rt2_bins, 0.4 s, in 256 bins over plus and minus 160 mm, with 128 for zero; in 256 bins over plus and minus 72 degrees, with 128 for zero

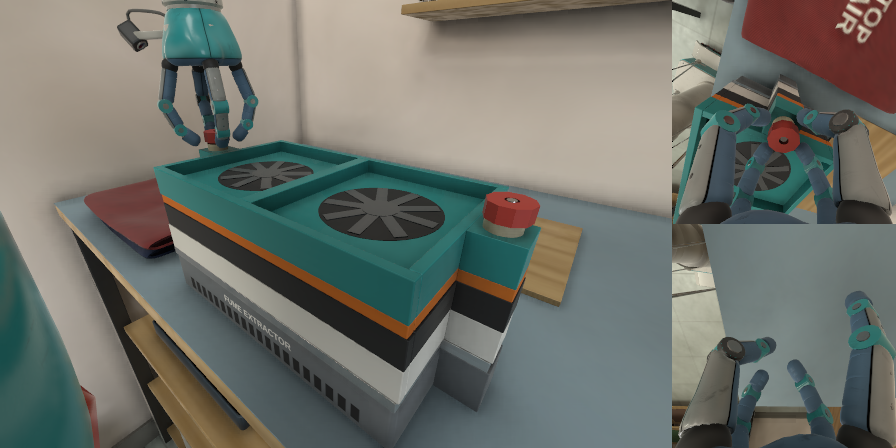R 397 -115 229, 0 0 -100, 80 -61 0, 20, tips 0 -20 123, 75 0 122, 0 14 124, -32 0 123. L 299 456 170, 0 -1 -100, 20 98 -1, 38, tips 0 26 123, 26 0 123, 0 -26 123, -26 0 123. Base. Head 47 27. Camera 139 67 244, 61 65 -45, 73 -68 0

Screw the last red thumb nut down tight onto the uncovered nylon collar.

0 128 128 128 128 128 128 213 128 128 128 128 128 128 128 128 128 128 128 128 128 128 128 128 129 199 178 128 128 128 128 128 128 128 128 128 128 128 128 128 128 128 128 128
